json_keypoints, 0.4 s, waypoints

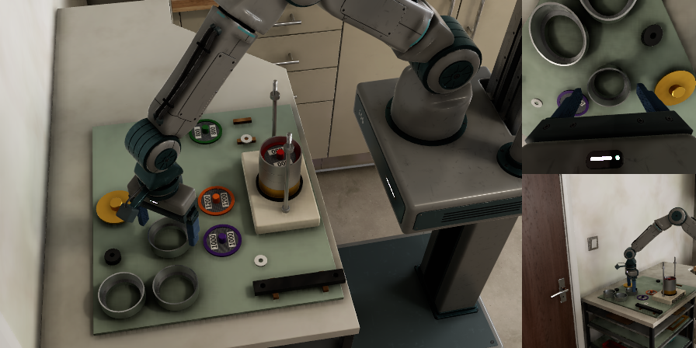R 606 152 54, 0 0 -100, 80 -60 -1, 96. Base. Camera 580 893 1059, -13 -63 -76, -98 19 0
{"arm": {"points": [606.9, 152.0, 173.9, 560.1, 186.9, 54.2, 652.7, 117.8, 53.6]}, "base": [0.0, 0.0, 0.000]}

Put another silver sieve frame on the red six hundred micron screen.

{"arm": {"points": [606.6, 152.8, 153.8, 560.6, 187.4, 33.7, 653.0, 117.9, 33.9]}, "base": [-0.1, 0.0, 0.000]}
